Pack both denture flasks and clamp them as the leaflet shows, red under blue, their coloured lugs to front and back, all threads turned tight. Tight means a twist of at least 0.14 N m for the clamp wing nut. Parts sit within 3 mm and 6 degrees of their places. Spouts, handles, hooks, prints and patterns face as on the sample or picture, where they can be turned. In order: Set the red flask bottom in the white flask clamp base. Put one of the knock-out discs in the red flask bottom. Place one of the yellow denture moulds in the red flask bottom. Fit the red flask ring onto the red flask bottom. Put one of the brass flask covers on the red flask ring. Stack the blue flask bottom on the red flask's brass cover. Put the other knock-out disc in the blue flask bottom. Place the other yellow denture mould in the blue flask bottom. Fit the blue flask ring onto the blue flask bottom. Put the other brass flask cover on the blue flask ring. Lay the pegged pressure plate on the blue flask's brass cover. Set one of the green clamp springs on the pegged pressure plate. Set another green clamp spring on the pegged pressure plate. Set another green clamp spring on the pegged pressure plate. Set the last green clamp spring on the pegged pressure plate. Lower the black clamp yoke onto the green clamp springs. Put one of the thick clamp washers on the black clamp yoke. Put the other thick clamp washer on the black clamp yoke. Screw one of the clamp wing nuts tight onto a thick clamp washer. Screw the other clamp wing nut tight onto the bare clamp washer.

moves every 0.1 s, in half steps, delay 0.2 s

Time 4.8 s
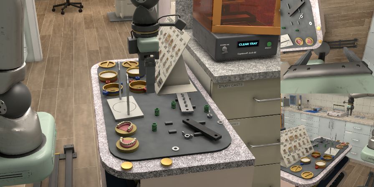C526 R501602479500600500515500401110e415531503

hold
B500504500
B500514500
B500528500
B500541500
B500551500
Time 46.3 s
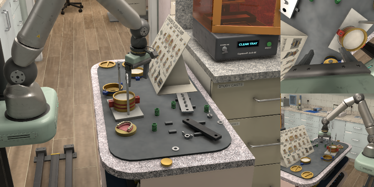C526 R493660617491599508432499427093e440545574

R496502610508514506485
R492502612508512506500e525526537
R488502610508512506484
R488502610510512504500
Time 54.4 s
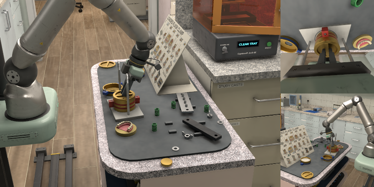C526 R479664589460591489527500404010e448550557

R500500502
R500500504
R500500504
hold
hold
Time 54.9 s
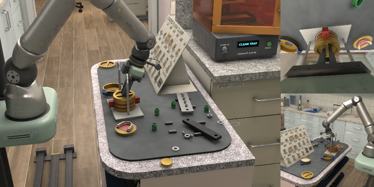C526 R479664590460591489527500404010e448550557

R500502502500500500513
hold
hold
hold
hold
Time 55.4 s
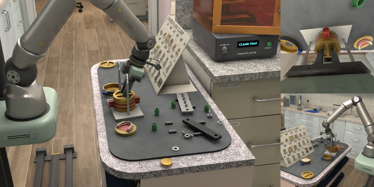C526 R479664590460591489527500404023e449550557

hold
R500486500
R502472502
R510466510
R523466521
R541476538e524518509
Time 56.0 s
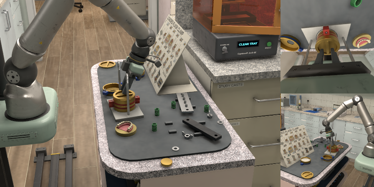C526 R480659591460591489527500404023e446548557

R552486554
R535490567
R507490574
R477492577502498490500
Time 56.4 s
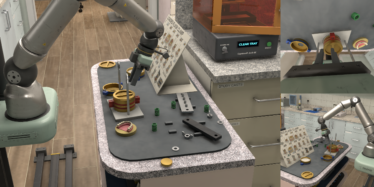C526 R489655602460591489527500404023e452553561

R455492576505498480533
R437490572507498474500
R433496565509498472540
R434506559509498472540
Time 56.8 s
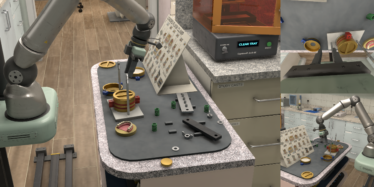C526 R480653619472596491528499404056e445547569

R438518554509498474529
R454538540507498476500
R473552525507498478500e493500520
R489548514507498484500
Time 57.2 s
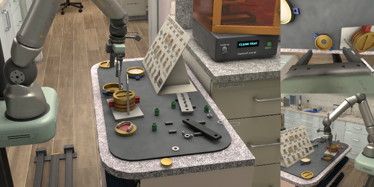C526 R467658630492600497529500404104e434541574

R498534504
R500516500500500496500
R500506500500500498500
R500500500
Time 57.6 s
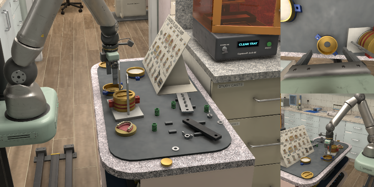C526 R465666632500600500530500405104e435542577

hold
hold
hold
R500508500
R500518500
